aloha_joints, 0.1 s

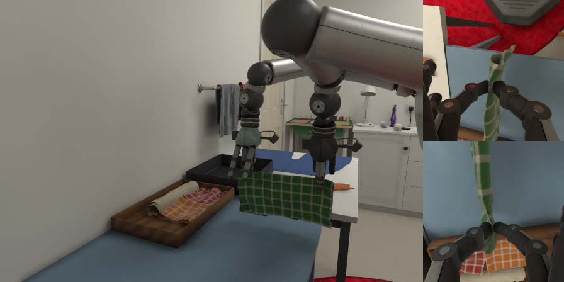R joints 105 9 -108 78 -72 19 71, 582 4 170, 0 12 -99, 0 99 12, 0, tips 0 -10 145, 23 89 140, 0 7 147, -23 86 142. L joints 108 23 -103 131 -63 5 109, 359 3 171, 0 -21 -98, 0 98 -21, 0, tips 0 8 146, 23 -78 145, 0 -9 148, -23 -77 145. Torso joints 706. Camera 283 869 448, 43 -88 -19, -90 -44 0
[1.889, 0.398, -1.789, 2.285, -1.107, 0.087, 1.906, 0.00, 0.000, 0.008, 0.146, 0.023, -0.078, 0.145, 0.000, -0.009, 0.148, -0.023, -0.077, 0.145, 1.824, 0.159, -1.876, 1.362, -1.249, 0.338, 1.232, 0.00, 0.000, -0.010, 0.145, 0.023, 0.089, 0.140, 0.000, 0.007, 0.147, -0.023, 0.086, 0.142, 0.706]

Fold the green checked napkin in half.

[1.884, 0.369, -1.795, 2.265, -1.072, 0.074, 1.916, 0.00, 0.000, -0.006, 0.139, 0.023, -0.078, 0.145, 0.000, 0.012, 0.138, -0.023, -0.077, 0.145, 1.830, 0.195, -1.883, 1.394, -1.253, 0.331, 1.223, 0.00, 0.000, 0.003, 0.139, 0.023, 0.090, 0.140, 0.000, -0.012, 0.138, -0.023, 0.087, 0.141, 0.706]
